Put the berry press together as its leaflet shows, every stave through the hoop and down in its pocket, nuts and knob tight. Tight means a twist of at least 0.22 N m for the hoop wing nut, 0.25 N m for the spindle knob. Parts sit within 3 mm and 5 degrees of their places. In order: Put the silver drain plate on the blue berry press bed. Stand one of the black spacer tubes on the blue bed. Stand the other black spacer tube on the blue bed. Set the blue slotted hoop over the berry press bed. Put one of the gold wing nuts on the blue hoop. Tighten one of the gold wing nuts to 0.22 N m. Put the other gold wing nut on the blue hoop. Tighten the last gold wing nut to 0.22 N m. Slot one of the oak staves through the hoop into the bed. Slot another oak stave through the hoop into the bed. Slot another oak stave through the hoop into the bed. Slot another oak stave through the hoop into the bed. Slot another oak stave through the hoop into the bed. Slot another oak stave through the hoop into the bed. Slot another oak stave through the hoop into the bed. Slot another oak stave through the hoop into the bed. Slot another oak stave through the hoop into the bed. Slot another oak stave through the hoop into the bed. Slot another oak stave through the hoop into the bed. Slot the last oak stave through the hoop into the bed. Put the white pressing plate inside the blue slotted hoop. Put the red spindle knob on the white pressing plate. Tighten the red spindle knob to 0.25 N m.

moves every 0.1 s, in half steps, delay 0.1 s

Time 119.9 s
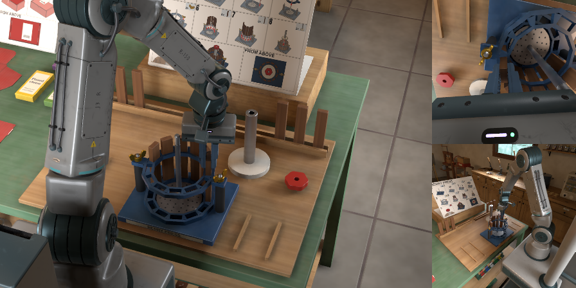C542 R497765528500600501400500508011e452641487

hold
hold
R500504500500500500515
hold
R500502500
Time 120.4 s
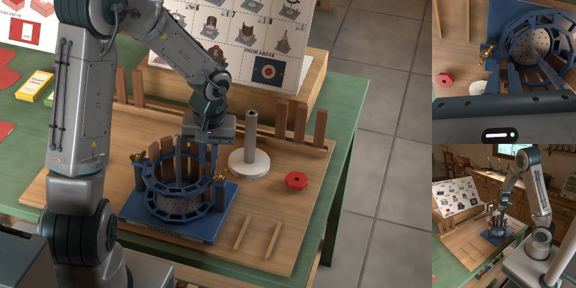C542 R497765528500600501400500508026e452642488

hold
R500486500
R500468500
R504444504500490500500
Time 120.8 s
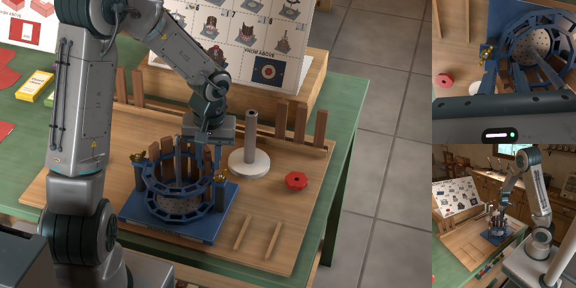C542 R497764528500600501400500508026e451641486

R509428511500474500500
R525428532500458500503e498494482
R545440556500444500500e511510517
R560462575498440500500
